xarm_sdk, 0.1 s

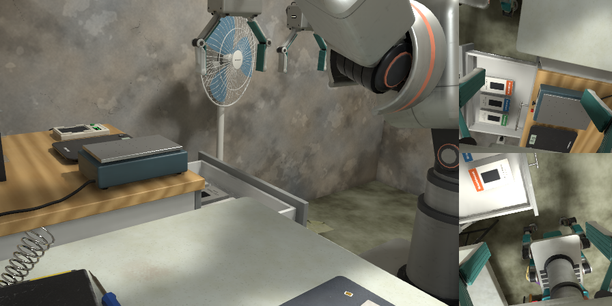R 492 58 465, 0 0 -100, 0 -100 0, 144. L 347 412 496, 0 0 -100, 0 100 0, 144. Camera -395 960 611, 77 -57 -30, -58 -81 3
right.set_servo_cartesian([491.7, 58.3, 464.6, -180.0, 0.0, 0.0])
right.set_gripper_position(850)
left.set_servo_cartesian([347.5, 412.4, 495.8, 179.9, 0.3, -179.9])
left.set_gripper_position(850)

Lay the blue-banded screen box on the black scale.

right.set_servo_cartesian([478.4, 40.8, 463.6, -180.0, 0.0, 0.0])
left.set_servo_cartesian([359.4, 401.4, 479.8, 183.7, 3.5, -181.8])
left.set_gripper_position(832)
